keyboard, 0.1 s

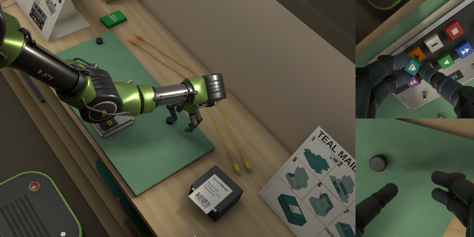R 131 1124 816, 0 100 0, 82 0 -57, 40, tips 0 -29 146, 12 28 147, -12 28 147. L -146 1137 860, -1 100 1, 8 -1 100, 8, tips 0 13 145, 12 -14 146, -12 -11 146. Base. Camera 1215, 8 80 59, 99 -10 0

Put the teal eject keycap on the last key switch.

L> s1 x8
